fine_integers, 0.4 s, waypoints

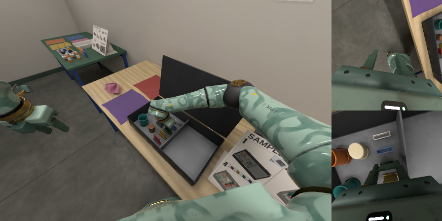R 485 -106 74, 17 -26 -95, -82 -57 0, 45. L 431 335 260, 17 -2 -99, -8 -100 0, 50. Base. Head -12 48. Camera 129 -16 614, 65 -14 -74, -21 -98 0
48459,-10575,7381,26230,-13806,4103,4451,43054,33541,26048,31190,-1250,2653,4958,0,0,0,-2085,8376

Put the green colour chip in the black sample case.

48463,-10531,6437,26244,-13809,4109,3860,43070,33474,26067,31147,-1236,2607,4958,-10,-31,-3,-2083,8376
